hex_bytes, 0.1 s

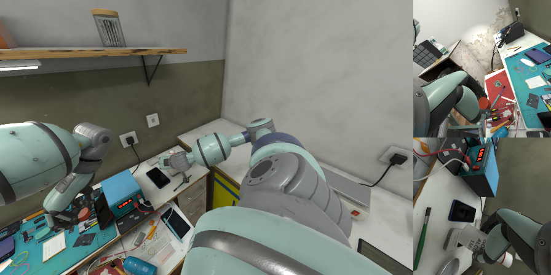R -179 529 531, 6 64 77, -99 13 -3, 41, tips 15 16 124, 21 73 125, 4 71 125, -13 68 121. L -334 381 193, 0 100 -1, 46 1 89, 24, tips 15 -26 124, 24 -64 126, 6 -65 125, -10 -42 57. Camera 653, 1 56 83, 100 -1 0

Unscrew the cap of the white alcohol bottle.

8027D68818488CB843BA7800800800800800800800800800800800800800800800800800800E87800800800800800800800800800800800800
